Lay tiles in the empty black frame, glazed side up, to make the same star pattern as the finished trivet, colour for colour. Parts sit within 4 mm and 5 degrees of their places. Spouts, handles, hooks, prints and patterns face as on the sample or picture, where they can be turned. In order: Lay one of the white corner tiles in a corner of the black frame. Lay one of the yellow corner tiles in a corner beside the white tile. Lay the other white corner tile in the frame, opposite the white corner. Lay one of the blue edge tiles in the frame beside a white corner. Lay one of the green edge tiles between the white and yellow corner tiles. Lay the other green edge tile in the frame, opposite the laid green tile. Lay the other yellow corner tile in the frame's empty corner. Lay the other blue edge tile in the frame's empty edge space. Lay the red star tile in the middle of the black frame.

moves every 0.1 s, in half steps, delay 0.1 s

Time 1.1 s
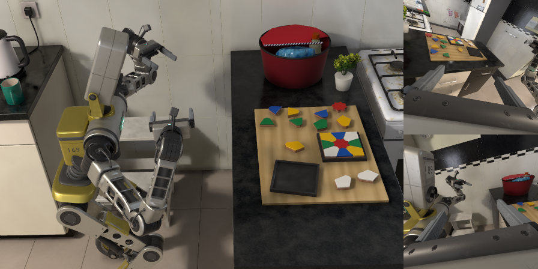C538 R456740597497509600600498503110e431802537 L443758708576529442444484418110e410806772

hold
R500496500 L500496500
R500486500e500486500 L500486500e500486500
R500474500e500474500 L500474500e502474499
R500462500e500462500 L500462500e500462500
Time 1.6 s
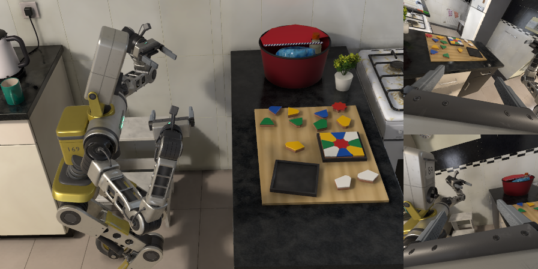C538 R456737597497509600600498503110e431799537 L443755709576529442444484418110e410803772

R500454500e503454501 L500452500e495452504
R500450500e503450501 L500448500e495448504
R500452500e502452499 L500452500e499452503
R500458500e500458500 L500460500e500460500
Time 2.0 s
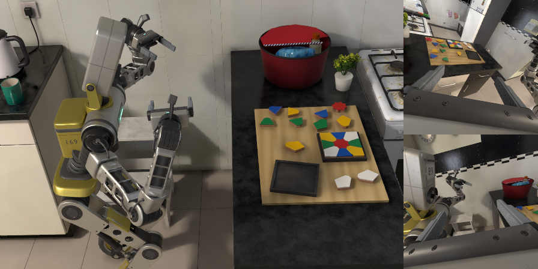C538 R456727597497509600600498504110e431788537 L443744708576529442444484419110e409792773

R500458500e500458500 L500458500e498458501
R500456500e500458500 L500456500e500458500
R500458500e500458500 L500458500e502458499
R500460500e500460500 L500460500e502460499
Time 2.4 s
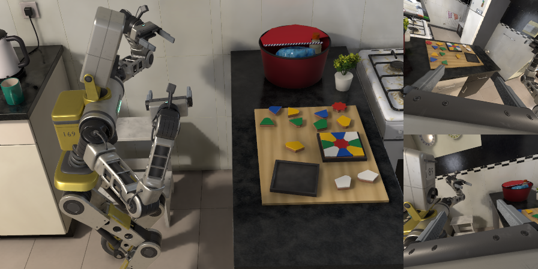C538 R456717597497509600600498503110e432779537 L443735709576529442444484418110e409783773

R500460500e500460500 L500462500e500462500
R500462500e500462500 L500462500e500464500
R500462500e498462501 L500462500e502464499
R500458500e500458500 L500458500e500458500
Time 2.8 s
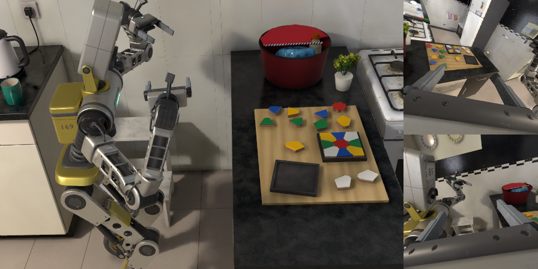C538 R456709597497509600600498503110e432771537 L443727708576529442444484419110e409775773

R500460500e500460500 L500460500e502460499
R500468500e496468500 L500468500e505470496
R500482500e493480499 L500482500e508484492
hold
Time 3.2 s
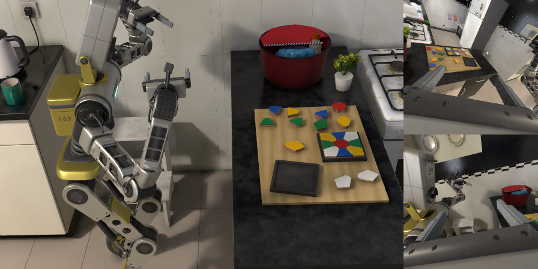C538 R456702597497509600600498503110e431764537 L443720709576529442444484418110e410768772

hold
hold
hold
hold
B500500498
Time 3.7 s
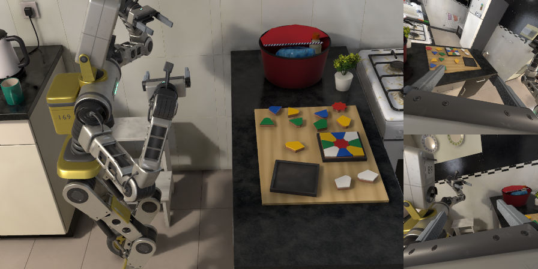C538 R456702597497509600600498503110e431764537 L443720709576529442444484418110e410769772

B500500491
B500500478
L501498497 B500500465
B500500453
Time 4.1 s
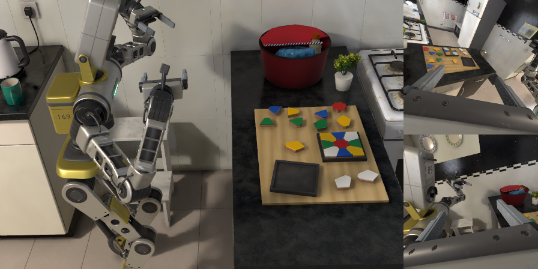C538 R453702592503509600600498498110e424764533 L447720704573529438440484422110e418768769

R499500498 B500500443
B500500435
R499500498 B500500429
B500500425
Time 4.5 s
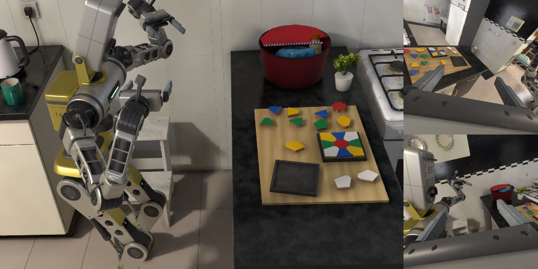C538 R439702576524509597597498476110e401764526 L457720687558529424424484437110e439768759

B500500423
B500500423
L500500500 B500500426
B500500432
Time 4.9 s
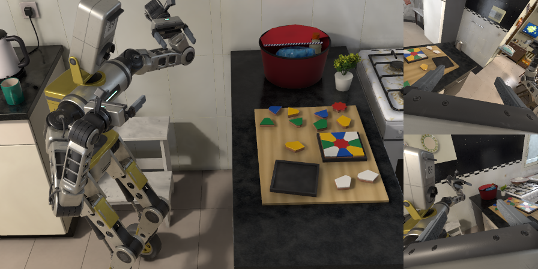C538 R423702564543509590590498457110e373764523 L463720669541529414413484453110e463768741

B500500440
B500500449
B500500460
B500500472
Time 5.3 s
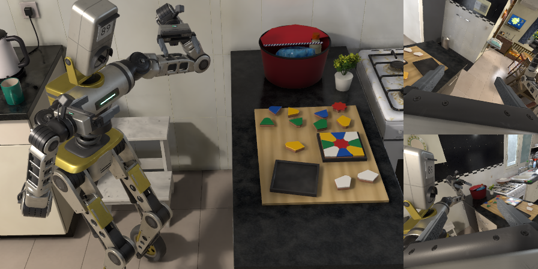C538 R409702558556509582582498444110e353764524 L465720655527529408407484467110e476768726

B500500485
R503498501 L499500503 B503500493
B512500490
B525500478
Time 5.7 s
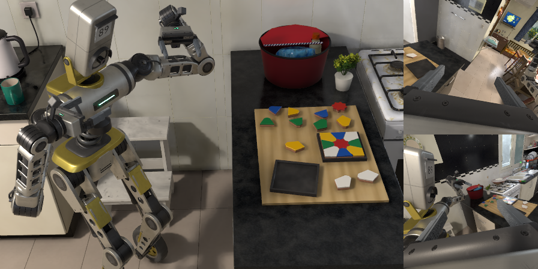C538 R407702556559509580580497440110e350764524 L466720651524529407406484471110e480768721

B538499465
R502502495 L504502494 B549498455
R499502498 B557497448
R499502498 B562497443
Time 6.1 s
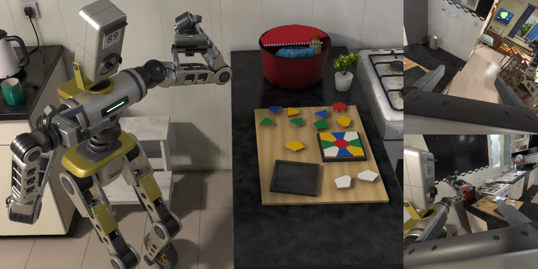C538 R410702536571509570571497429110e349764515 L483720622510529405402484485110e503768694

B563496441
B562496441
B559497445
B553498451
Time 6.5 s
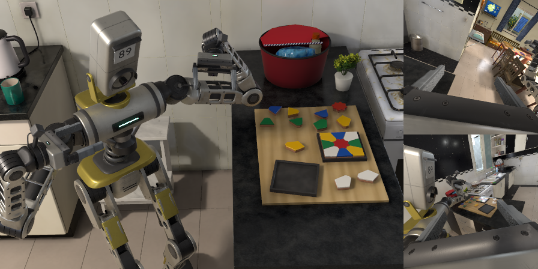C538 R409702513581509557558498418110e345764503 L496720585494529405401484502110e528768653

B543498460
B531499471
B519499482
R502498504 L500498506
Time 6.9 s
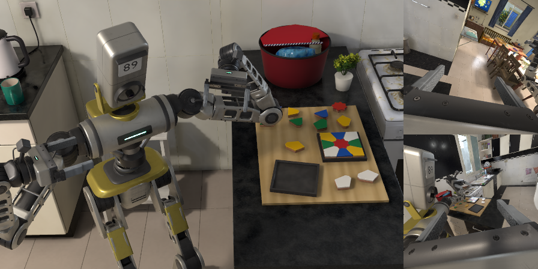C538 R408702503586509551551498414110e343764496 L500720568486529405402484510110e539768628

hold
hold
hold
hold
